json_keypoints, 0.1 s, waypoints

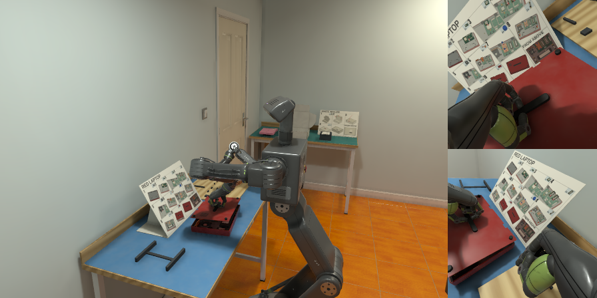R 439 -272 142, -23 29 -93, 79 61 -1, 0, tips 21 44 80, 17 47 124, 6 44 74, -10 40 66, -22 39 60. L 383 -42 73, 1 1 -100, -99 -12 -1, 2, tips 18 -36 106, 19 -61 108, 6 -45 62, -10 -43 56, -22 -42 51. Base. Camera -201 1395 877, 34 -90 -29, -94 -35 0
{"right": {"points": [466.8, -307.6, 253.7, 430.8, -278.5, 142.5, 446.7, -266.3, 142.4], "thumb": [21.4, 44.3, 80.3], "index": [17.3, 47.3, 124.4], "middle": [5.8, 43.9, 74.1], "ring": [-10.0, 40.3, 65.9], "little": [-22.3, 38.9, 60.0]}, "left": {"points": [382.0, -42.7, 192.8, 371.9, -43.1, 72.7, 393.5, -40.5, 72.9], "thumb": [18.0, -36.1, 105.8], "index": [18.7, -60.9, 107.9], "middle": [6.3, -44.8, 62.4], "ring": [-10.0, -43.1, 55.7], "little": [-22.0, -42.1, 50.7]}, "base": [0.0, 0.0, 0.000]}

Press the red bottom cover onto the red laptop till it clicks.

{"right": {"points": [465.6, -306.5, 254.4, 430.7, -278.2, 142.7, 446.6, -266.0, 142.6], "thumb": [21.3, 44.4, 80.4], "index": [16.6, 48.5, 125.0], "ring": [-10.0, 40.5, 66.8], "little": [-22.0, 38.1, 60.9]}, "left": {"points": [381.9, -43.3, 185.7, 372.5, -44.0, 65.6, 392.3, -41.7, 65.7], "thumb": [18.8, -44.2, 101.4], "index": [19.9, -52.3, 103.5], "middle": [6.3, -44.8, 62.3], "ring": [-10.2, -43.3, 55.6], "little": [-21.5, -41.7, 51.1]}, "base": [-0.2, -0.1, 0.000]}
